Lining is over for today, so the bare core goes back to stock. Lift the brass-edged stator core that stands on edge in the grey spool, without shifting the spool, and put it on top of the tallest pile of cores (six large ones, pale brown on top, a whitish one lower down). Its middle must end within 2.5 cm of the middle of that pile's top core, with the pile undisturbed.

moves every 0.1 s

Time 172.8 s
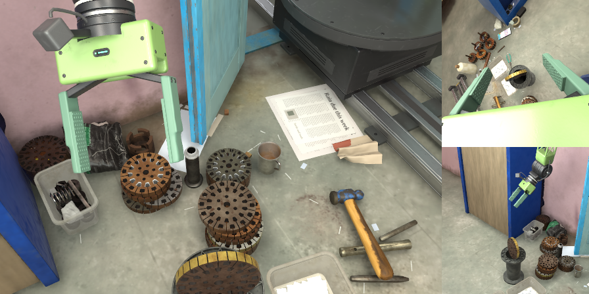C551 R478595323514568428403524504104e490441392

hold
B500500506
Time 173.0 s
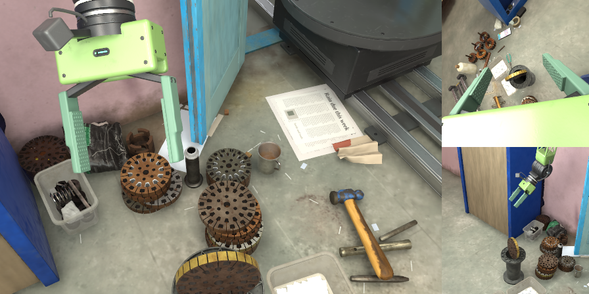C551 R478595323514568428403524504104e490441392

B500500521
B500500539
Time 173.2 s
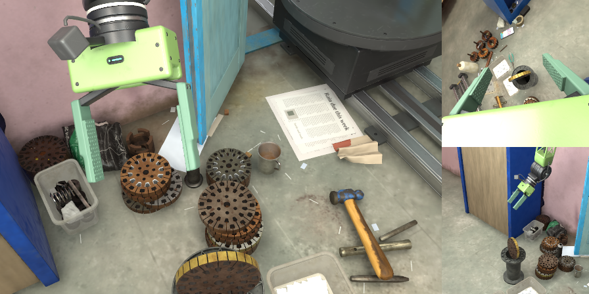C551 R486595319517568428403525501104e493441389

B500500549
B500500547
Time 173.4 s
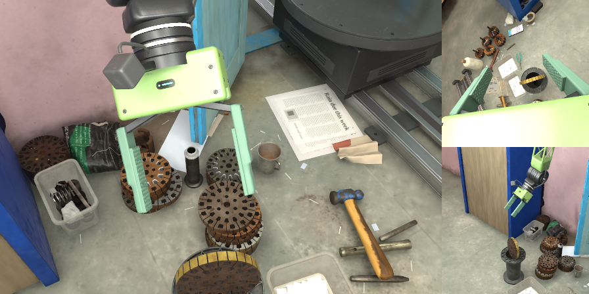C551 R501595310522568430403524493104e503441382

B500500534
hold
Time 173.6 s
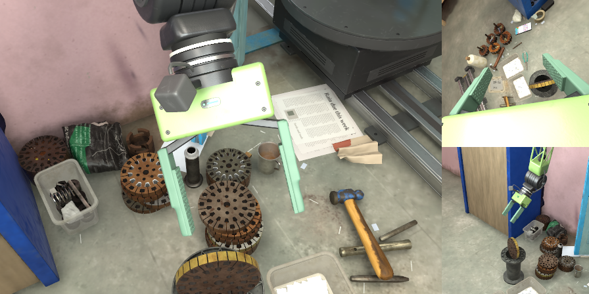C551 R511595306525568431404524489104e511441376

hold
hold
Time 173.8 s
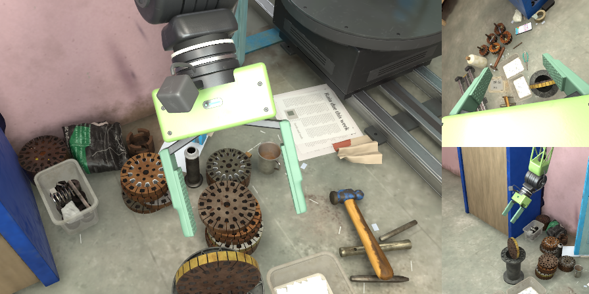C551 R510595306525568431404524489104e512441376

hold
hold
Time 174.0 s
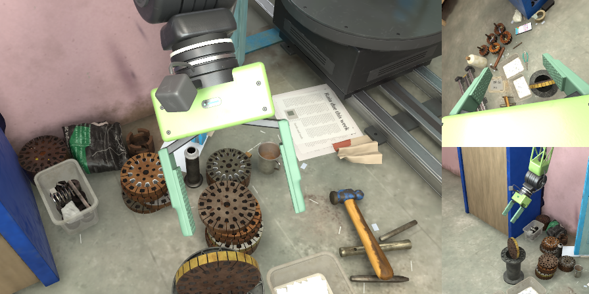C551 R510595306525568431404524489104e511441376

R502505502502497502496
R504511504504494505493
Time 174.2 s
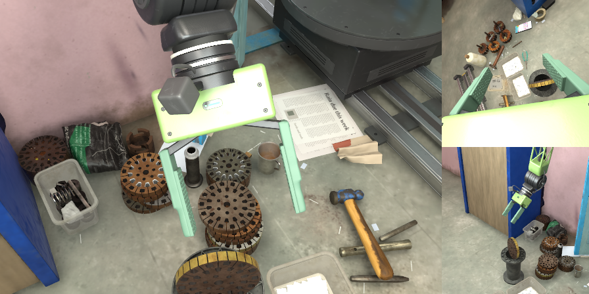C551 R510596307525570433403523487101e511441376

R506516506506491508500
R507518507507489509497
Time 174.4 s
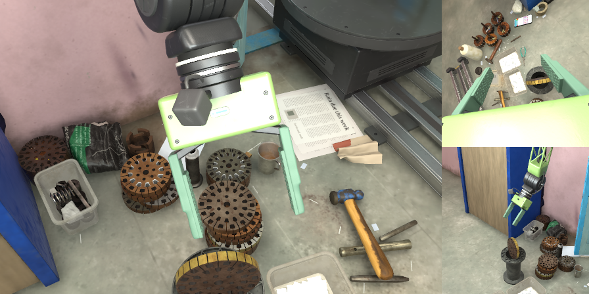C551 R512600308525574438403517481095e512442375

R507519508507487510500
R506520508508487511496
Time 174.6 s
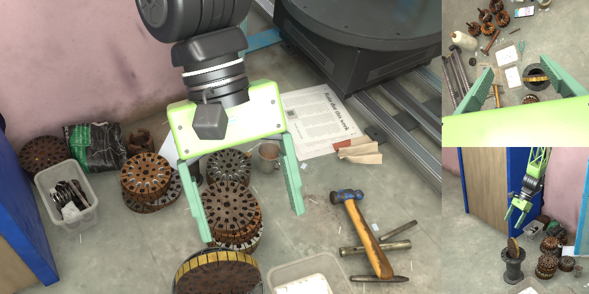C551 R513604310525579444405511472092e514443373

R506520508508487511500
R506519507507487511497
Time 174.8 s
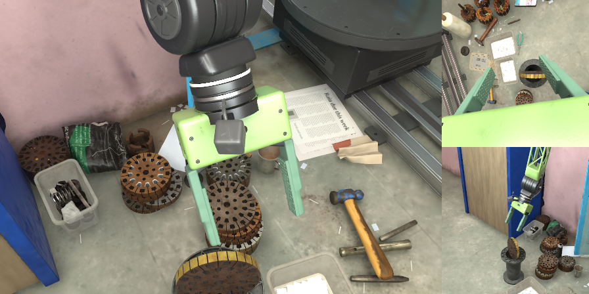C551 R514608312524584451407505464088e516444371

R504519507507486511500
R504518507507486512496
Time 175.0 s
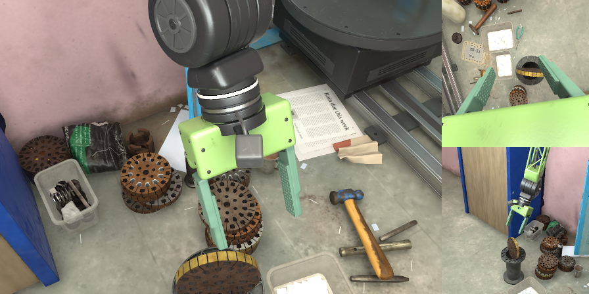C551 R515612313521588457411499454085e518446369

R503518507507487512500
R503516506507486511497
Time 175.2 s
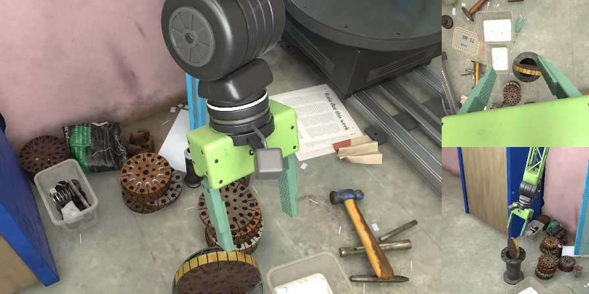C551 R516616314517592464416494445081e520447367

R502516506507486511500
R501515505506486512496
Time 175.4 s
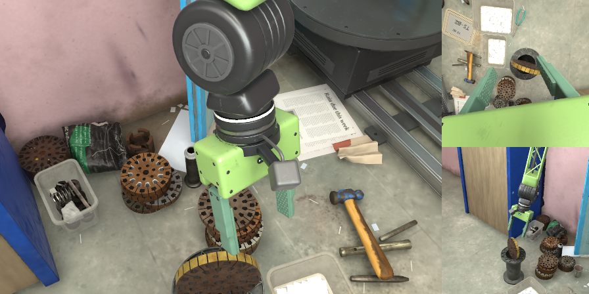C551 R516619316513594470423490437078e523449365

R501515505506486512500
R501514505506486511497
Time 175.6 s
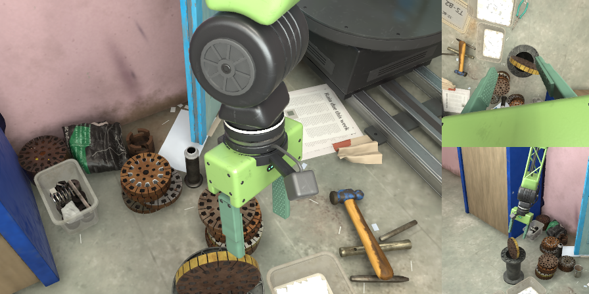C551 R516623317508596475432487428074e525450363

R500513505506487511500
R500513504505486511496
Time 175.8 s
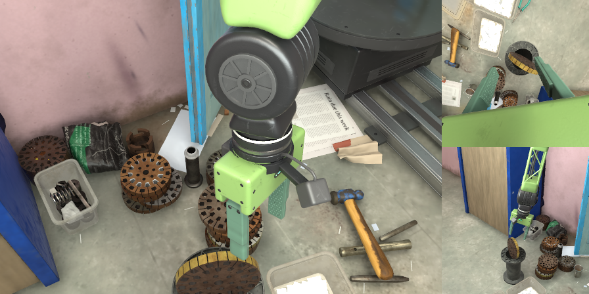C551 R516625318502598479440485421070e528452361

R499512503505486512500
R498512504505486512497
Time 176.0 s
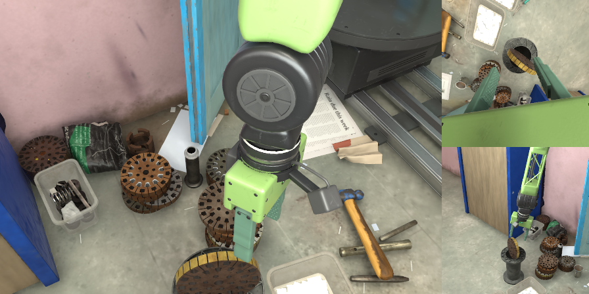C551 R516628318496598483450483415066e531454359

R498511503505486512500
R498512502505486511497
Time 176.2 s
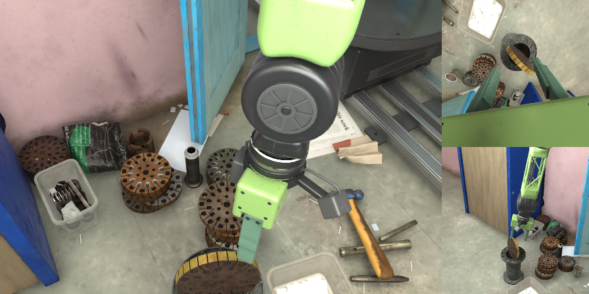C551 R515630319490598486461483409063e533456357

R497510502505486511500
R497509501504486512496
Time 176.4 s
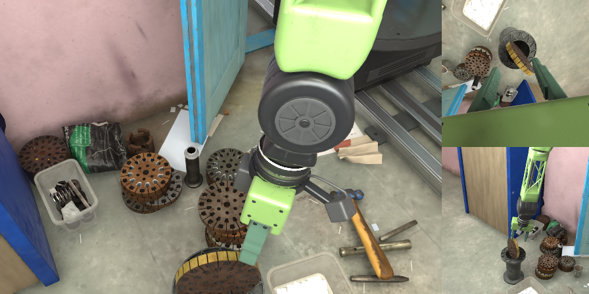C551 R515632319483598487472483405060e536458355

R497509501504486512500
R496509501505485512497
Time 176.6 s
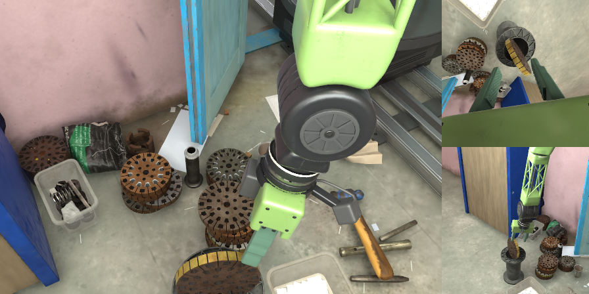C551 R514634319476596488484484403056e539461353

R495509500505485511500
R495508499504486511500
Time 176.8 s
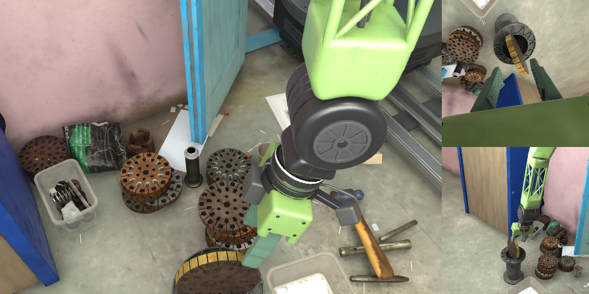C551 R513636319471595488494486401055e541463351

R495506499503488511500
R496505499503489509500
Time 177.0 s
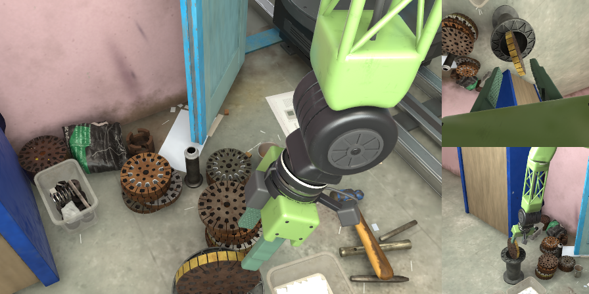C551 R512637319463592487506489401055e543466350

R497504500502491507500
R498503500502493505500
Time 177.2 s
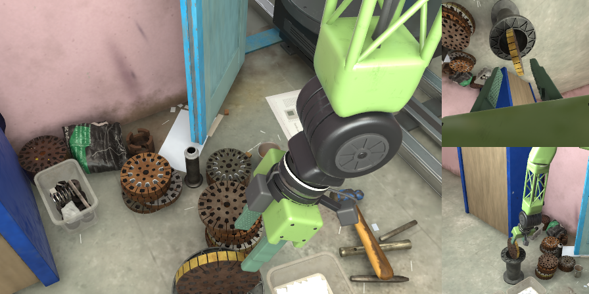C551 R511638319460591486513491401055e544467349

R499501499
R499501499500499501500
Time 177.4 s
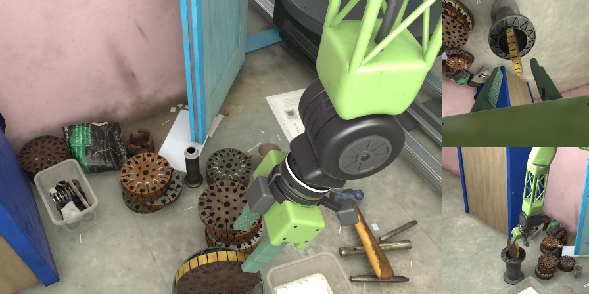C551 R511639319459590486515492402055e544468349

hold
hold
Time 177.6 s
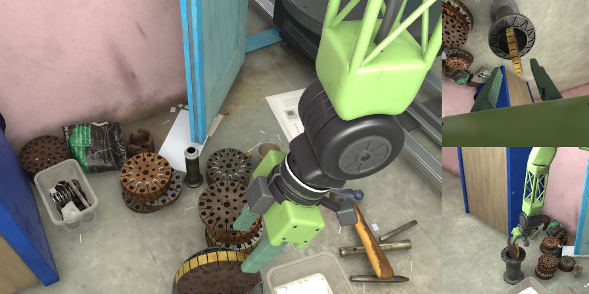C551 R511639319459590486515491402055e544468349

R492514498
R485529495500500500492
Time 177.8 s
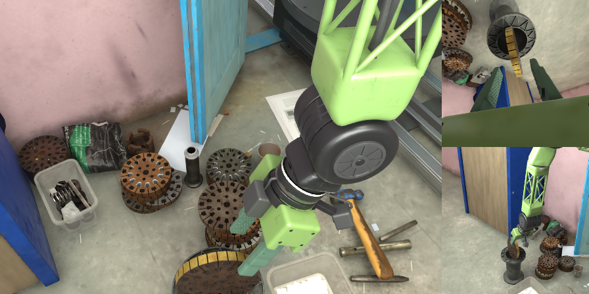C551 R509642318459590486515491402055e543470348

R482537494
R484532494500500501483
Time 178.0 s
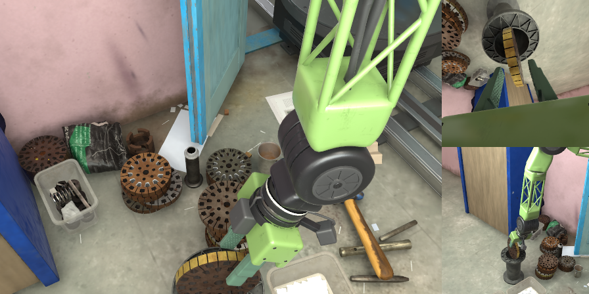C551 R505650317459590486515492402042e540478347

R488525496
R493515498
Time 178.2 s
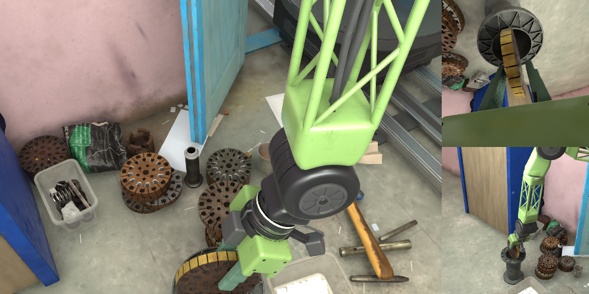C551 R503655316458590486515492401038e538484347

R497505498
R499502500
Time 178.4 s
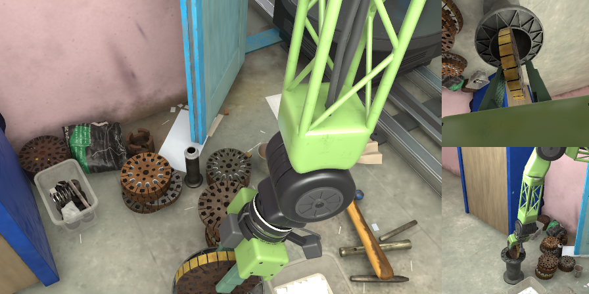C551 R503656316458590486515492402038e537486347

hold
R500500500500500500462
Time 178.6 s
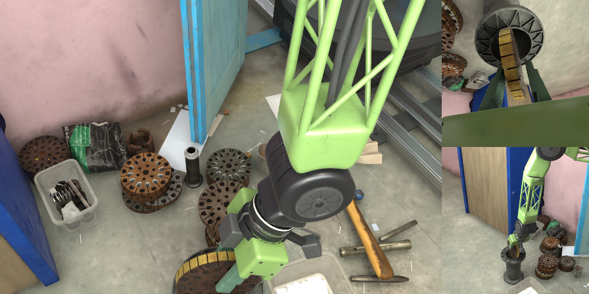C551 R502656316458590486515492402038e537486347

hold
hold
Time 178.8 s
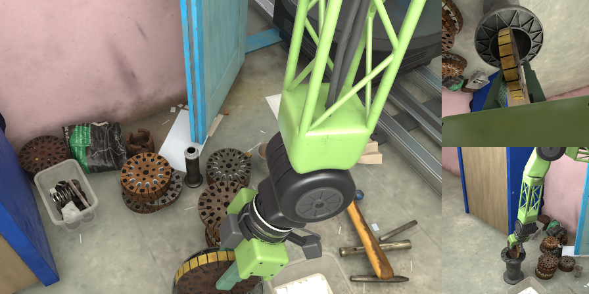C551 R503656316458590486515492402024e537486347

hold
hold
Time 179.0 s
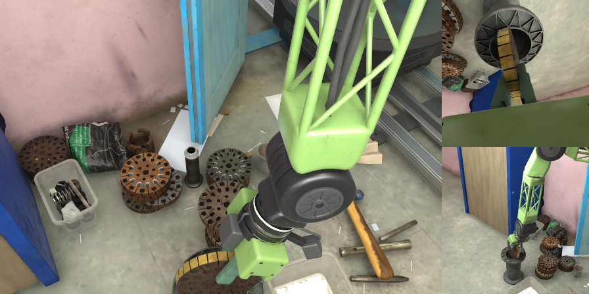C551 R503656316458590486515492402014e537486347

hold
hold
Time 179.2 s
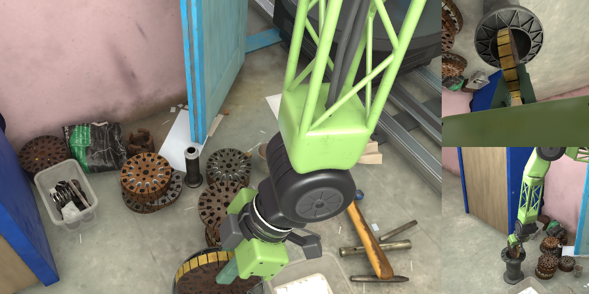C551 R503656316458590486515492402014e537486347

hold
R500492501
R500484502499501500500
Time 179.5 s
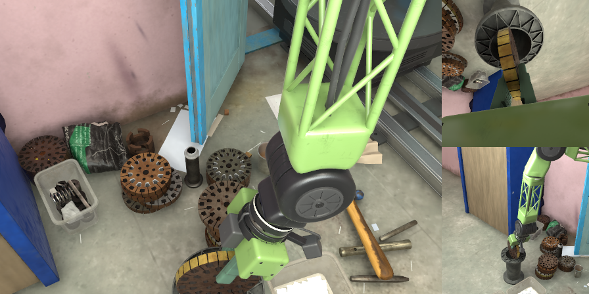C551 R503655316459590486515492401014e537485347

R500473506497502504500
R501466513496502508500
